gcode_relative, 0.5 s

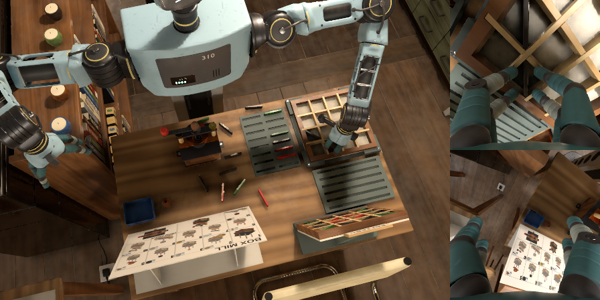R 286 -394 353, 0 0 -100, -50 87 0, 112, tips 19 -66 131, 19 66 131, -19 66 131, -19 -66 131. L 301 427 37, 1 -1 -100, -70 71 -1, 21, tips 19 20 131, 19 -17 131, -19 -17 131, -19 18 131. Base. Camera 686 -37 1232, -35 6 -93, 23 97 -2

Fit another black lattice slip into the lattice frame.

T1 G91 G1 X0.3 Y0.4 Z0.0
T2 G91 G1 X-9.1 Y10.5 Z12.4 A0.6 B0.3 C0.0 S17.2
T2 M100 (thumb) -0.4 -4.7 0.8
T2 M100 (ring) 0.0 -2.9 0.6
